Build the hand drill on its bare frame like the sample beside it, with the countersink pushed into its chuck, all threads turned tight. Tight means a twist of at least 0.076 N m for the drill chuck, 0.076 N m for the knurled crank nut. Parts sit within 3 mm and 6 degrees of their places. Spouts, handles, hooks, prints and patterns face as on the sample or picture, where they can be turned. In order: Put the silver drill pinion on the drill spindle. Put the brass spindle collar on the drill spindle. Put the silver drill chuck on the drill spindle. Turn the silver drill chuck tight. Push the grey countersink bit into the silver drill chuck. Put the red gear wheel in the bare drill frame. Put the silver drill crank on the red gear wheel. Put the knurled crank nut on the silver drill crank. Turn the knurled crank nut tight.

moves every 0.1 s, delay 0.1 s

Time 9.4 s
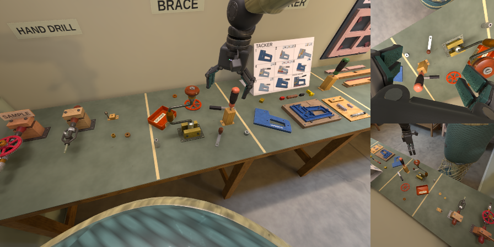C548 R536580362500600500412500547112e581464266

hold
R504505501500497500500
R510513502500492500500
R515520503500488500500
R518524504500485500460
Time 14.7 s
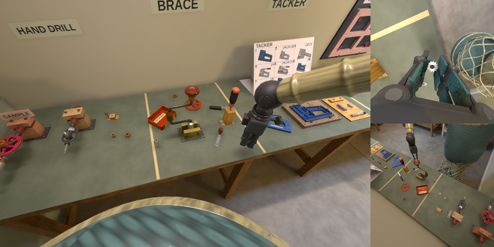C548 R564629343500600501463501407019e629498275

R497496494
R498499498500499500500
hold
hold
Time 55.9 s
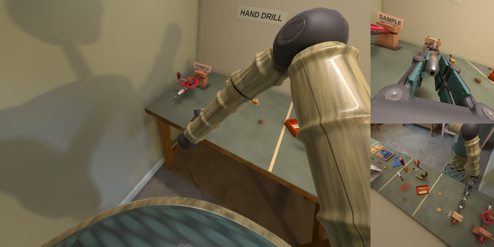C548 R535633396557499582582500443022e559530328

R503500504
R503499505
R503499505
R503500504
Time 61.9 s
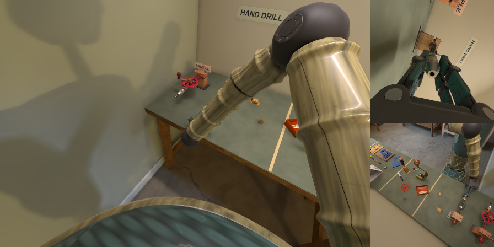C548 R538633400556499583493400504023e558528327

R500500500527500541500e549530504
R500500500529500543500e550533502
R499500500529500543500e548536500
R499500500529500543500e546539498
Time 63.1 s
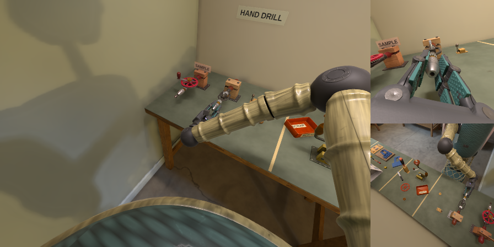C548 R538633400557499582569556453023e595557327

R499500500528499542500e500499500
R499500500529500543500e500500500
R499500500528500542500e500500500
R499500500528499542500e500499500
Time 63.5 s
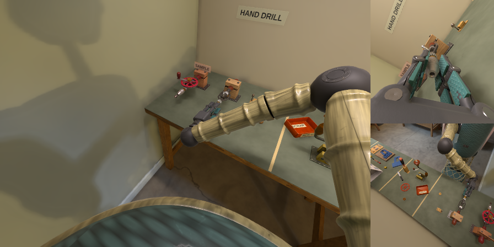C548 R538633400557499582517598489023e595557327

R499500500529499542500e500500500
R499500500527500540500e500500500
R499500500517500526500e500499500
R499500500506500510500
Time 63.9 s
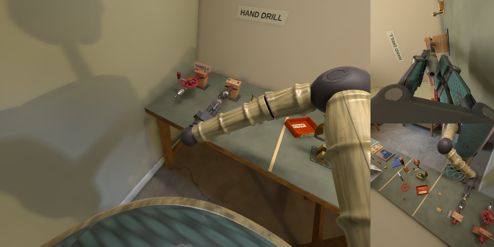C548 R538633400557499582457585531023e595557327

hold
hold
hold
R499500500499499499510e494494501
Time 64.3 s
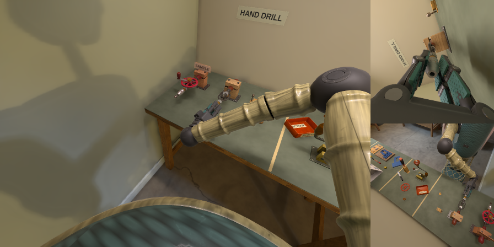C548 R538634400557500582449579535023e595558327

R499500500497499496500e486484502
R499500500490500485500e473471503
R500499500483500475500
R500499499478500469500
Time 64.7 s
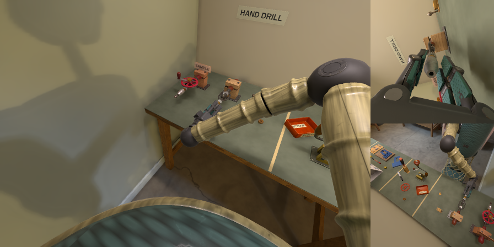C548 R538634400556499583458586530033e588550328

R500500499475501463500e459468501
R500499500473501461500
R499499501474501462500e466477498
R499499500475501463500e470481497
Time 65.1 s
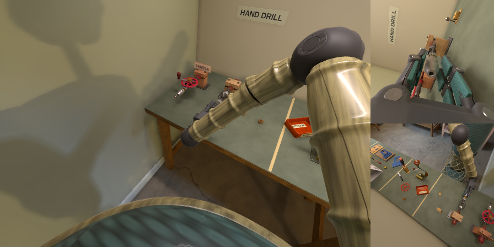C548 R538634400556499583509599495033e570536328

R501501500475501464500e471484497
R500499500475501464500e484490498
R499500499476501465500e498498500
R501500499476500465500e503501500
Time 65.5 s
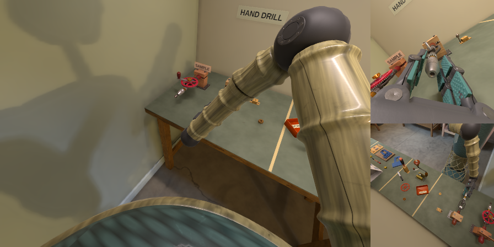C548 R538633400556499583559570461033e560529327

R500500500475500464500e503501500
R499499500475500464500e500500500
R499500500476500464500e497499500
R500500500476500464500e499500500
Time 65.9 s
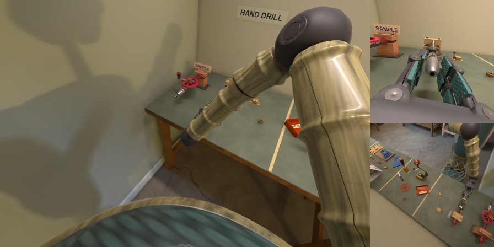C548 R538633400556499583582512444033e560530327

R500500500476500464500e502500500
R500499500476500464500e502501500
R500500500476500464500e499499500
R500500500476501464500e498499500
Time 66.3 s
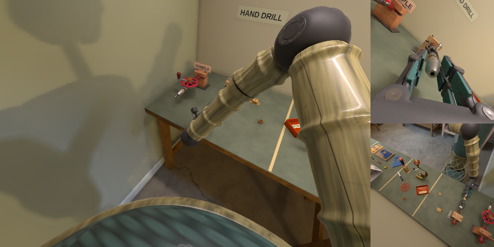C548 R538633400556499583570448452033e560530327

R500500500476501464500e500500500
R500500500475500464500e502501500
R500499500475500464500e503498499
R500499499477500466500e501500500
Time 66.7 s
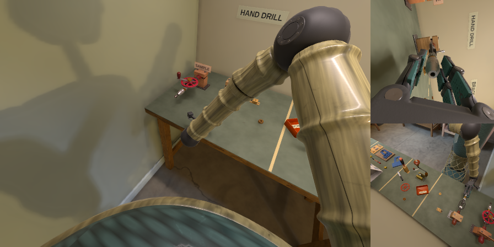C548 R538634400556499583528406480033e560529327

R500500499484500476500e496499500
R500500500492500488484
hold
R500500500501500502500
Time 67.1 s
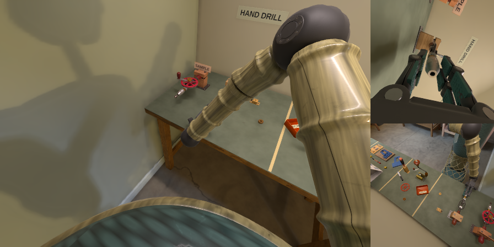C548 R538634400556499583492400505027e558529327

R500500500511500517500e522511502
R500500500523500534500e542523504
R500500500528500542500e548531504
R500500500528500542500e549534502
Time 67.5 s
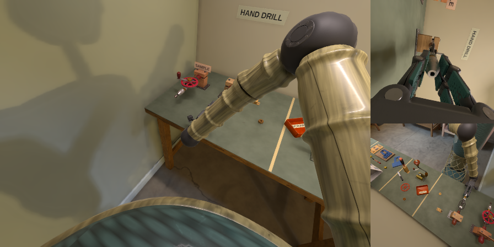C548 R538633400556499583517402487022e567533328

R499500500528500543500e548537500
R499500500529499543500e546540498
R499500500529499543500
R499500500528499543500e527530497
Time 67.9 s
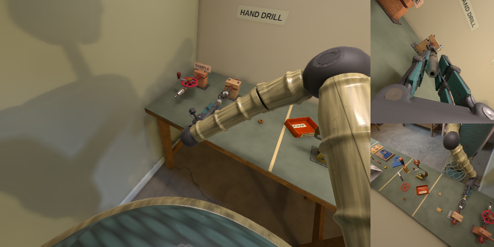C548 R538633400556499583569445452022e587549328

R499500500528500543500e514515498
R499500500529500543500e502504500
R499500500529499542500e500500500
R499500500528499542500e499499500
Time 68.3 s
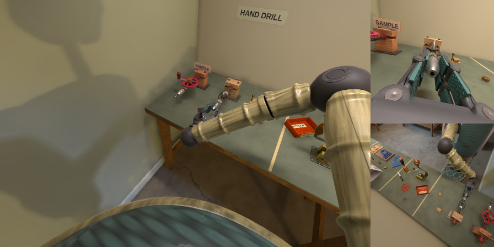C548 R538633400557499582581520445022e594557327

R499500500528499542500e499499500
R499500500528500542500e500501500
R499500500529500542500e501501500
R499500500529499542500e500500500
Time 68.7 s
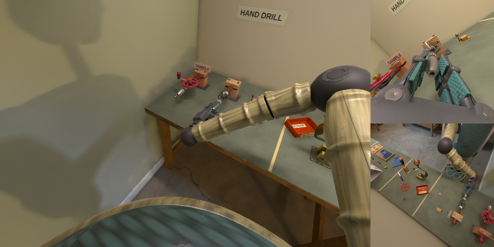C548 R538633400557499582546583469022e595557327

R499500500528499542500e500500500
R499500500528500542500e500500500
R499500500529500542500e500499500
R499500500527499540500e499499500
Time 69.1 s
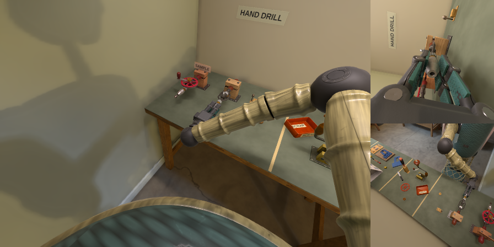C548 R538633400557499582485598511022e595558327

R499500500517499526500e499498500
R499500500506500510500
R499500500501500502500
hold
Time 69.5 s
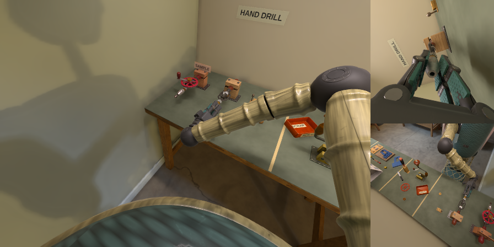C548 R538633400557500582449579535022e595557327

hold
hold
R499500500499499498510e495496501
R499500500497499496500e486485502
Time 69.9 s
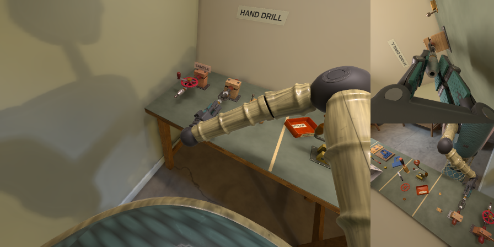C548 R538633400557500582449578536022e595557327

R499500500490500486500e473471503
R500499500483500474500
R500499499478500468500e463468502
R500500499475501464500e462467500
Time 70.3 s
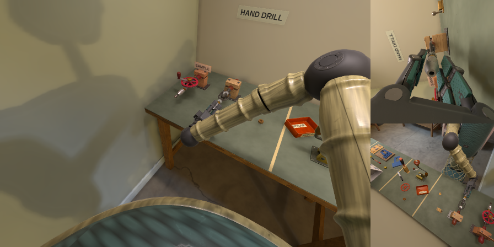C548 R538633400556499583467592523033e585546328

R500499500473501461500e457468499
R499499500474501462500e465476498
R499499500475501464500e468480497
R501500500475501464500e469483497
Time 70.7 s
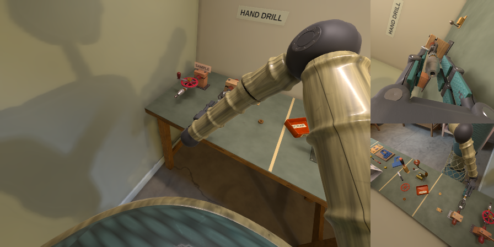C548 R538633400556499583524596485033e568534328

R500499500475501464500e484491498
R499500500475500465500e498500500
R501500500476500464500e503501500
R501500500476500464500e502500500
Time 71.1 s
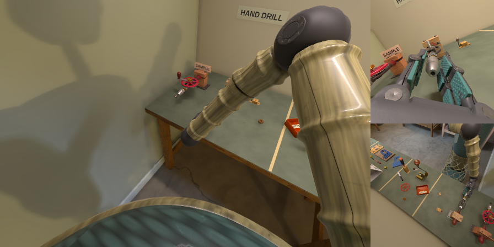C548 R538633400556500583567558454033e560529327

R499500499476500464500e500500500
R499499500476500464500e498499500
R500500500476501464500e499500500
R500500500475501464500e501500500
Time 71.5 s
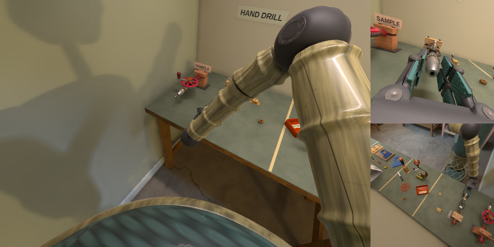C548 R538633400556499583583496444033e560529327

R500500500475500464500e503500500
R500499500476500464500e500499500
R500500499476500464500e498499500
R499500500476500464500e500499500
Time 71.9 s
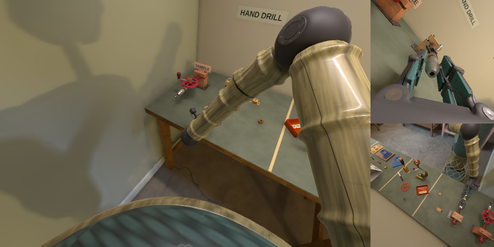C548 R538633400556499583562435457033e560529327

R500500500476500464500e502500500
R501500500475500464500e502501500
R500500500476500466500e501499499
R499499500484500476500e496498499
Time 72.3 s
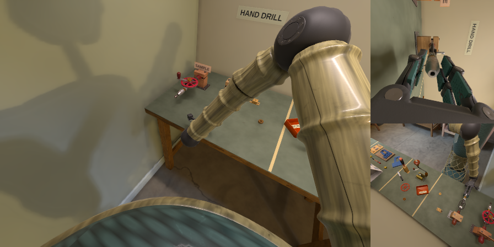C548 R538634400556499583515402489033e560529327

R499499500492500488484
R500500500
R500500500502500502500
R500500500512500517500e522512503
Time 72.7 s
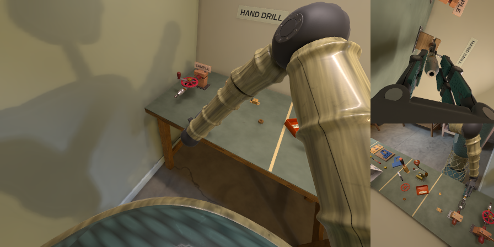C548 R538633400556500583492400505023e558528327

R500500500522500533500e543522504
R500500500528500541500e549530504
R500500500529500543500e549534502
R500500500529500543500e548537500
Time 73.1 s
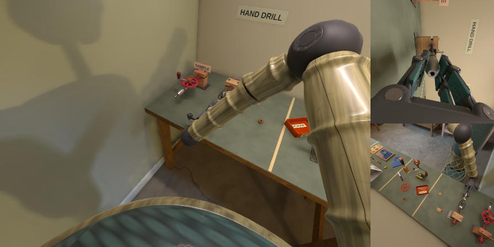C548 R538633400556499583532408477023e572537328

R499500500529499543500e546540498
R499500500528499543500
R499500500528500543500e527529497
R499500500529500543500e515516498
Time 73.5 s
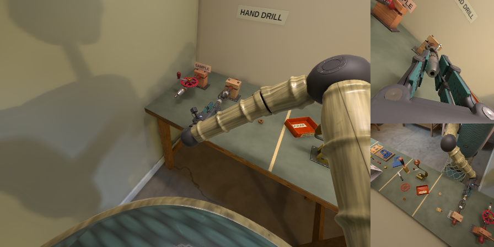C548 R538633400556499583576462448023e591553328

R499500500529499543500e505504499
R499500500529499543500e500500500
R499500500528500542500e500499500
R499500500528500542500e500500500
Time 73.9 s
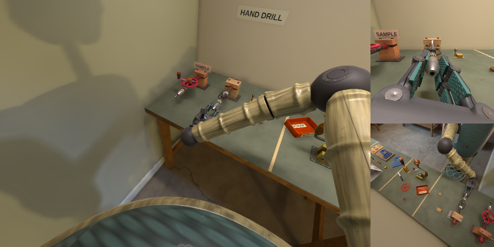C548 R538633400556499583576539448023e595557327

R499500500529499542500e500500500
R499500500529499542500e500500500
R499500500528500542500e500500500
R499500500528500542500e500500500
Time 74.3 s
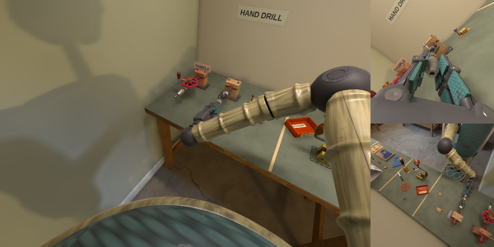C548 R538633400556499583532592479023e595557327

R499500500529499542500e500499500
R499500500529499542500e500499500
R499500500527500540500e500499500
R499500500517500526500e500499500
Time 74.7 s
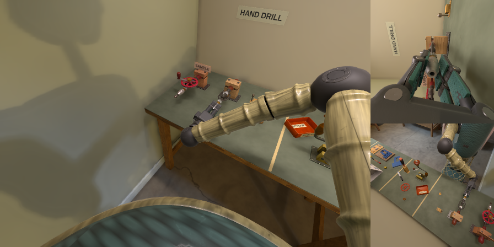C548 R538633400556499583470593522023e595557327

R499500500506499510500
hold
R499500500500500500500
hold
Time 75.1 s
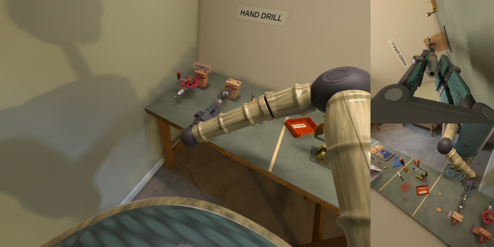C548 R538634400556499583449579535023e595557327

hold
hold
hold
R499500500499500499510e494494501
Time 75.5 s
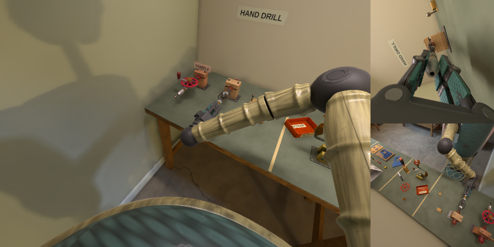C548 R538634400557499582449578535023e595558327

R499500500497500496500e486484502
R499500500490500485500e474471503
R500499500483500475500
R500499499478500468500
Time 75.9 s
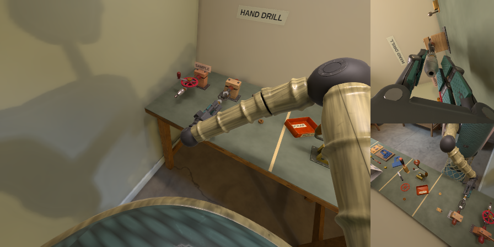C548 R538634400556499583458586530033e588551328

R500500499475500463500e460467500
R500499500473501461500
R500499500474501462500e465476498
R499499500475501464500e470482498
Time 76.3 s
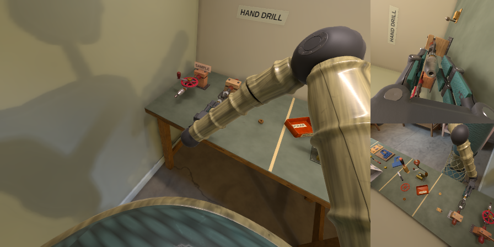C548 R538633400556499583510599495033e570535328

R500501500475501465500e471484497
R500499500475501464500e483491498
R499499500476501464500e498499500
R501500500476500464500e503501500
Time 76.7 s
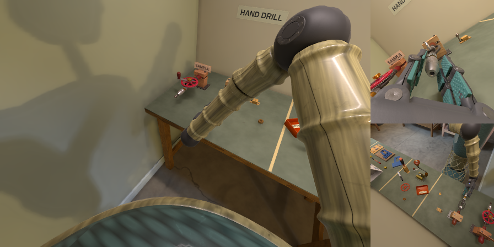C548 R538633400556499583559571461033e560529327

R500501500475500464500e503501500
R499499499475500464500e500499500
R499499500476500464500e498498500
R500500500476500464500e499500500
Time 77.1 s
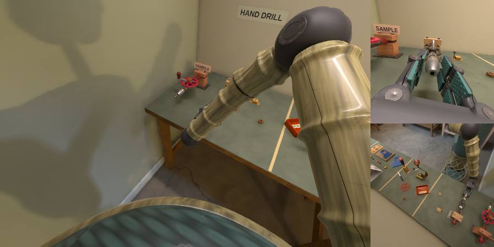C548 R538633400556499583582512444033e560529327

R500500500476501464500e501501500
R500500500476501464500e502501500
R500500500475500464500e500500500
R500500500475500464500e498497499
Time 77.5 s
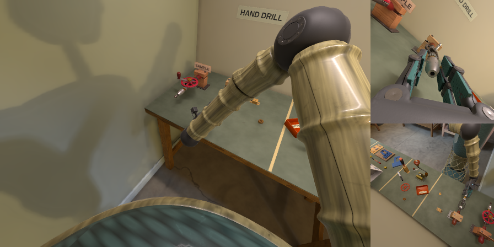C548 R538633400556499583570448451033e560530327

R500499500476500464500e499499500
R500500500476500464500e502501500
R500500500476500464500e503501500
R500500499477500466500e501500500
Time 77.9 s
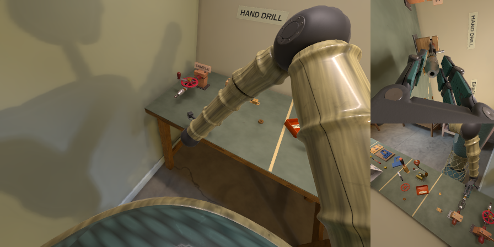C548 R538633400556499583528406480033e560529327

R500499500483500476500e496496499
R500500500492500488484
hold
R500500500501500502500
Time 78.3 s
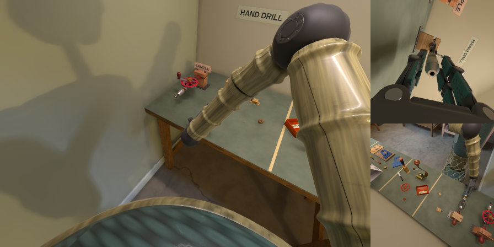C548 R538633400556499583492400504032e558528327

R500500500511500518500e523510502
R500500500522500534500e543523504
R500500500527500541500e549530504
R500500500528500542500e549534502
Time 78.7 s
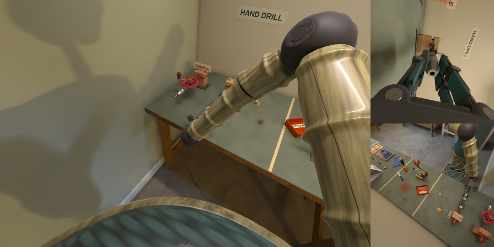C548 R538633400556499583517402488022e567533328

R499500500529500543500e549537500
R499500500529500543500e546539498
R499500500528500543500e540542497
R499500500528499543500e530530496
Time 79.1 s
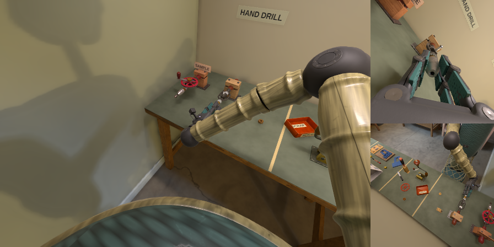C548 R538633400556499583569445452022e587549328

R499500500529499543500e513513498
R499500500529500543500e502503500
R499500500528500542500e500500500
R499500500528499542500e499500500
